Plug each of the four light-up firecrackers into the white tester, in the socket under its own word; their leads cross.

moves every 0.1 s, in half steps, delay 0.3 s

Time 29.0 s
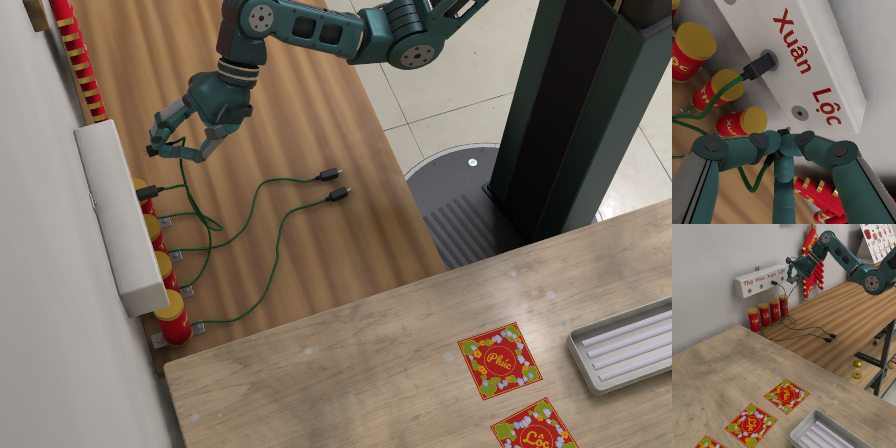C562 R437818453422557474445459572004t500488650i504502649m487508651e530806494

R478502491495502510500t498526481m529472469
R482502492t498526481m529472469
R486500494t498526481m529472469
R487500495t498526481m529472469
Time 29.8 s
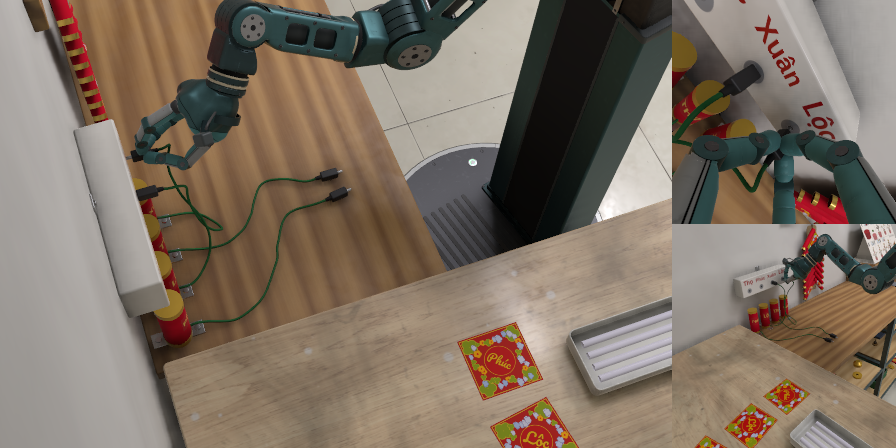C562 R431818451419552473448458574004t500488649i504502649m487507651e528804493

R482508495t498531476i486492491m534470461
R480508494t497531475i487493491m534470460
R480510494t497531476i487493492m534470461
R483510494t497531476i488493492m534470461
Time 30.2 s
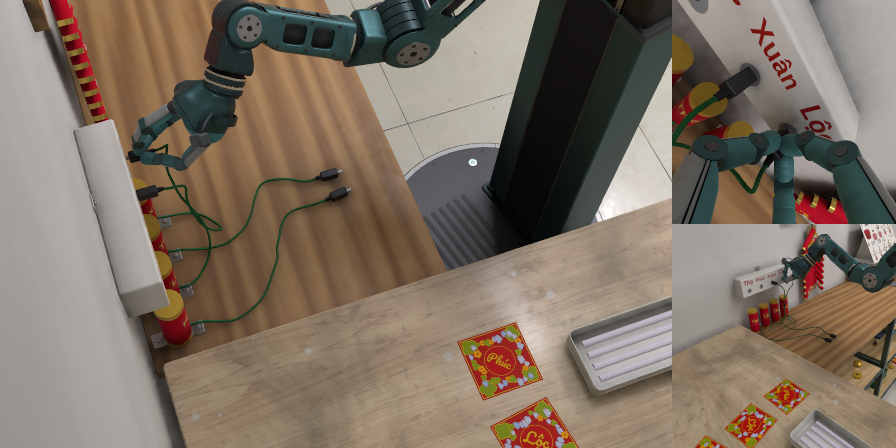C562 R430818450419552473448458574004t500488649i503502649m487507650e527803493

Rt500529480i470483467m537478466
hold
hold
R493508498i472484470
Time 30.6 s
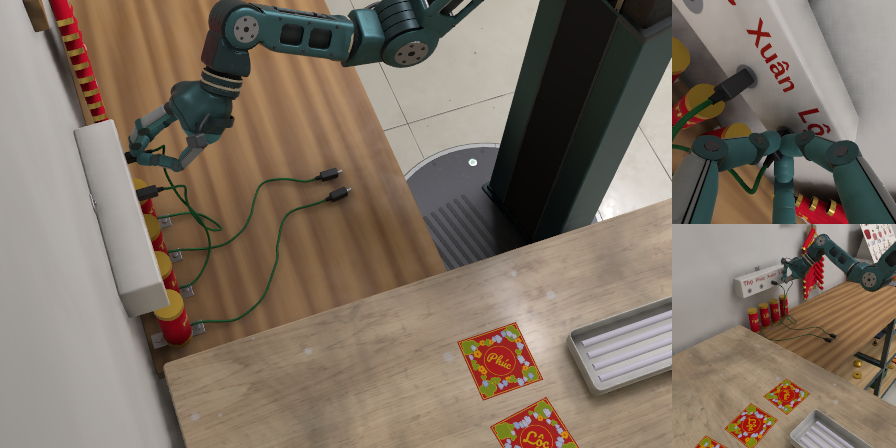C562 R429818450419552473449457574004t500488649i503502649m487507650e527803493

R499506499
R500504500i474485473m538478465
R503504500t500524485i478487480m532481474
Rt500510495i491495493m514492492
R503504500t500499500i501500500m501500500
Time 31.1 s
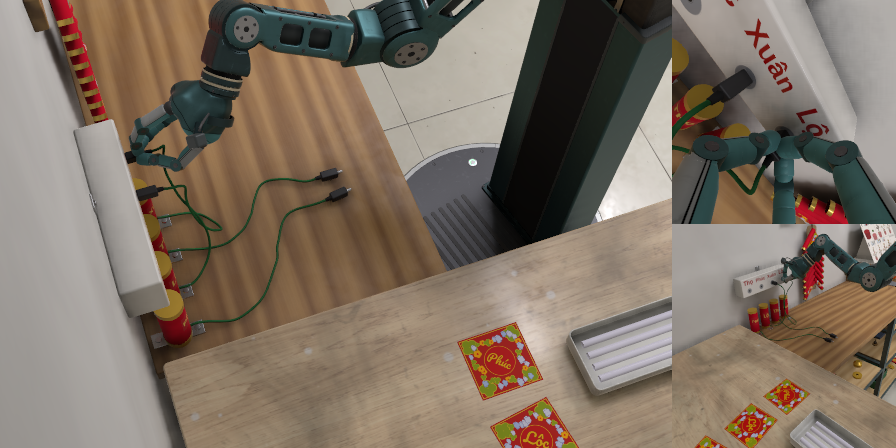C562 R429818450418551473449457575003t500488650i501501646m487507651e527803493

Ri501501500m499500500
Rt500499499i502501500
hold
Ri502501500m500500499
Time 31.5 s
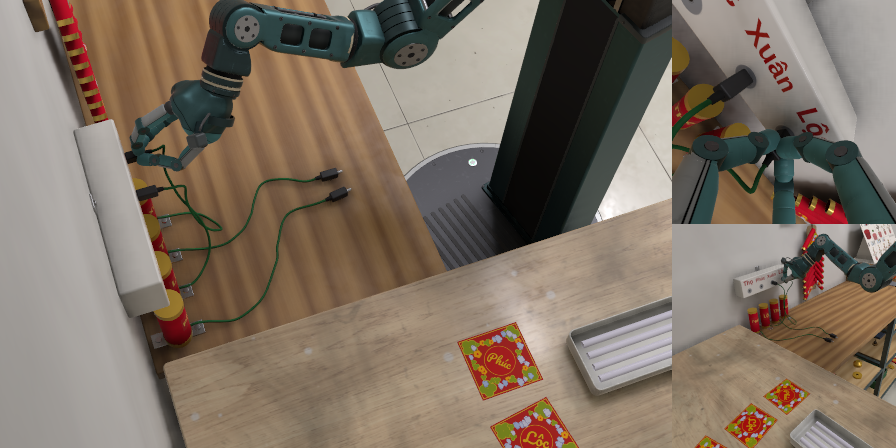C562 R429818450419552473449457575005t500486651i501501646m486508652e527804493

R504498502t500494501i510506503m496502500
R508492503t500491502i514508505m494504500
R517482506t500491502i513508505m494504501
R528474509501498501500t500497501i509505503m498501501
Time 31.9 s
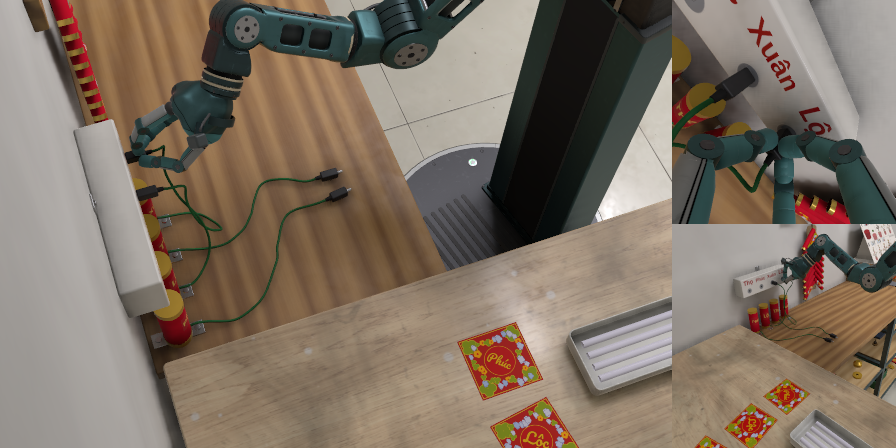C562 R430818450419552473448458574011t500484650i505503647m484509651e527804493

R550464516508482509500t500500501i505503502
R571460524515460519500
R587476525518448522500i502501501
R593500520518444522500
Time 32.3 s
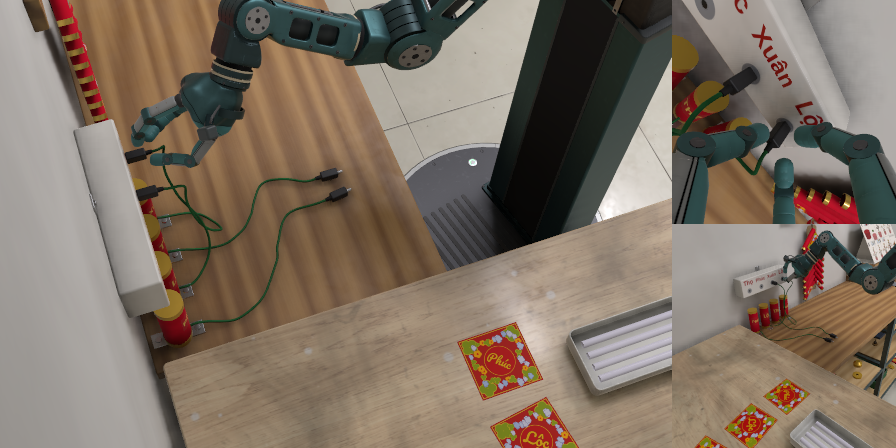C562 R436813452419551470446454571029t500476652i518510652m479512652e530806495

R587532511518442519500
R579558503518442519500
R565576496518442519500
R553584492519442518500
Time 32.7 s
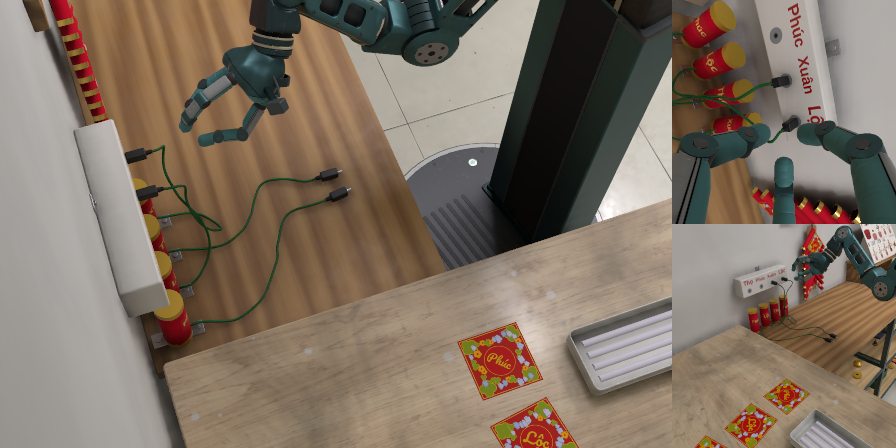C562 R455812456428544446432438539029t500477652i520511653m480512652e539812501

R538586491518442516500
R533586491518442513500
R527582494519442512500
R523574495519442512500
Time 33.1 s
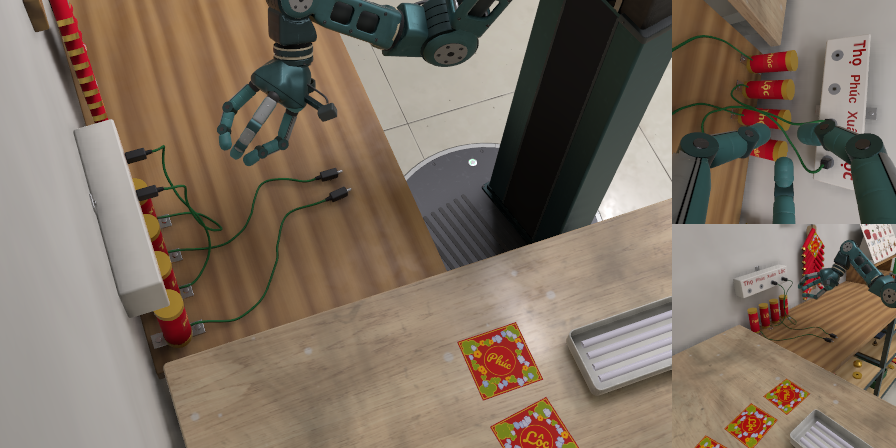C562 R467829454450544425433426501029t500477652i520511653m480512652e545815503

R520566498521442511500
R518558502522442509500
R518548505522442506500
R520540506523442504500
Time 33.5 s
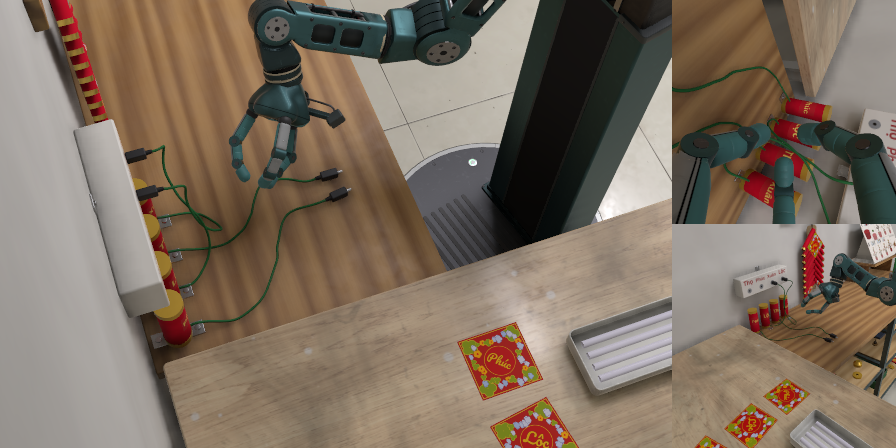C562 R473846453480552417447423465029t500477652i520511653m480512652e540812501

R521532511524442502500
R522524512525442504500
R522518512525442504500
R525512512525442501500
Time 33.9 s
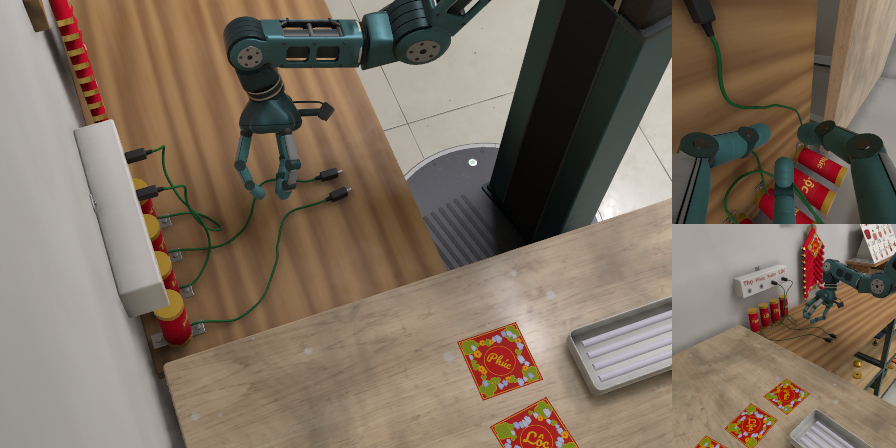C562 R478855455513565425472430435029t500477652i520511653m480512652e531807498

R526506514525442501500
R526504514527444499500
R526504516527444499500
R525504518527444497500
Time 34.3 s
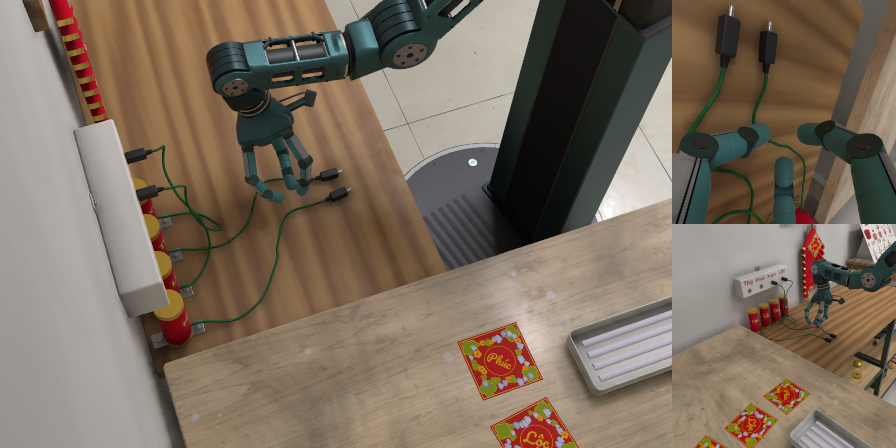C562 R484858458539577449505443418029t500477652i520511653m480512652e526802491

R522508521526444495500
R518512525527444494500
R512520533527444491500
R506526536524448488500
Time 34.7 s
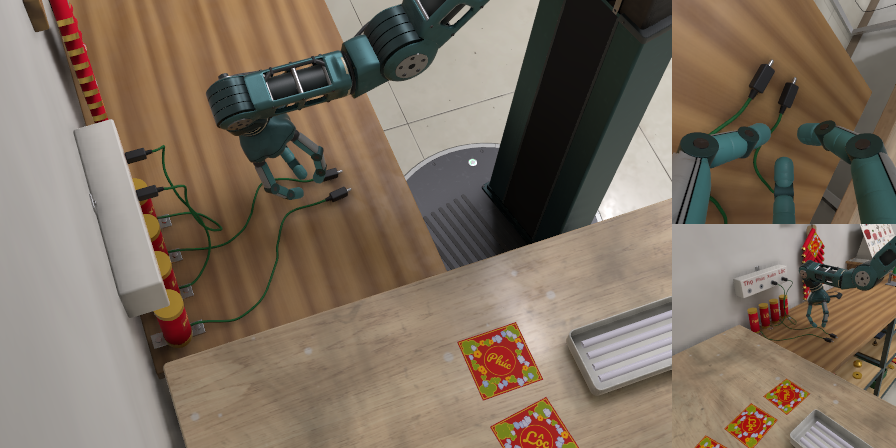C562 R490860463555582485538459417029t500477652i520511653m480512652e526800483

R502520526516466491500
R500506511506486497500
hold
hold
